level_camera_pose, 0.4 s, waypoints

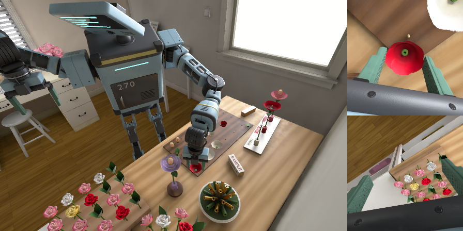R -531 348 533, 0 100 0, 93 0 37, 110. L 43 739 503, 0 100 0, 97 0 -23, 57. Base. Camera 780, -6 63 77, 100 9 0
R367587383500600500593500537110 L511685376500600500597500477057 B500500500

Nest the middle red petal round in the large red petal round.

L511683376500600500597500477054
